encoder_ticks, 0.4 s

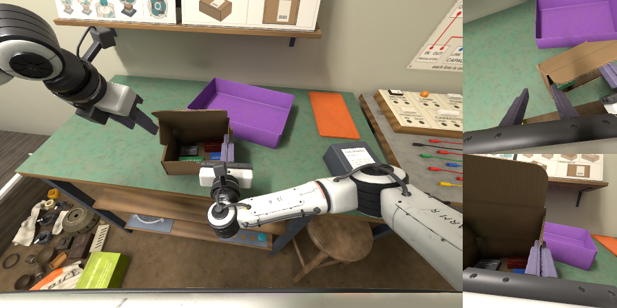R joints 57 10 -104 102 -27 -99 105, 529 9 103, 99 -2 -13, -3 -100 -4, 2. L joints 93 59 -84 121 75 -82 47, 491 230 194, 43 -6 -90, -26 -96 -6, 55. Torso joints 353. Base. Head 0 52. Camera 145 1 516, 62 0 -78, 0 -100 0
2694,2163,861,3205,1736,921,3239,2,3106,2724,1097,3427,2903,1114,2577,55,353,0,0,2048,2047,2636

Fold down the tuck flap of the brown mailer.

2693,2162,865,3203,1744,919,3236,0,3168,2639,1129,3196,3066,1014,2040,54,353,0,0,2048,2047,2636
